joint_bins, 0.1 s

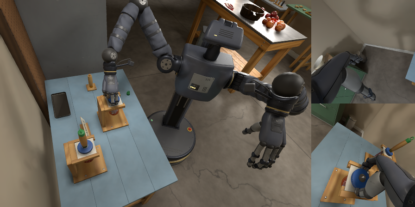R joints 25 143 -51 126 -15 30 119, 324 -450 193, 0 0 -100, 94 35 0, 53, tips 14 9 124, 24 77 125, 6 78 125, -10 43 56, -22 42 51. L joints 118 19 -72 70 -103 101 -132, 593 86 451, 0 0 -100, -100 0 0, 96, tips 15 12 123, 21 -106 124, 4 -106 125, -13 -107 122, -28 -104 102. Torso joints 576. Base. Camera 904 -267 915, -65 4 -76, -16 97 19

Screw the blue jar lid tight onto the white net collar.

124 134 128 133 131 116 137 101 128 128 128 128 128 128 128 128 128 128 128 128 128 128 128 128 128 128 128 128 128 128 255 128 128 128 128 128 128 128 128 128 128 128 128 128 128 128 128 128 128 128
